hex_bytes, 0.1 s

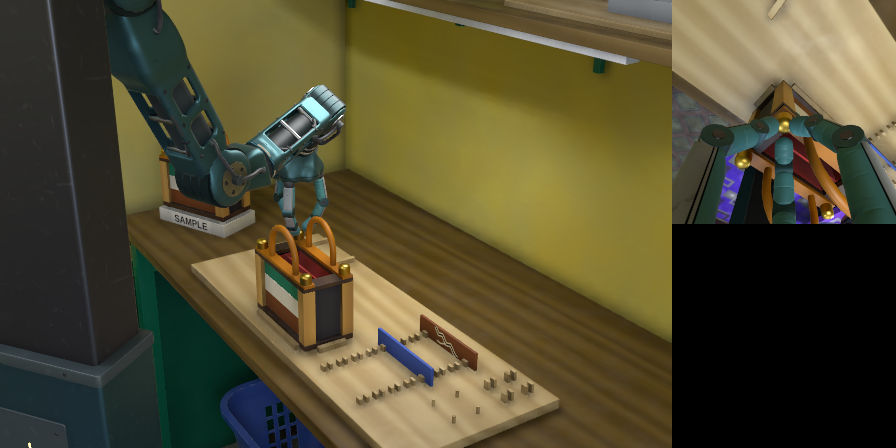R -74 636 1493, 0 100 0, 69 0 -73, 13, tips 0 -15 152, 13 7 153, -13 7 153. Base. Camera 813, 0 39 92, 100 1 0

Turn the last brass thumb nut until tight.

8027FF81C7FF8057EFEAB800800800800800800800800800800800800
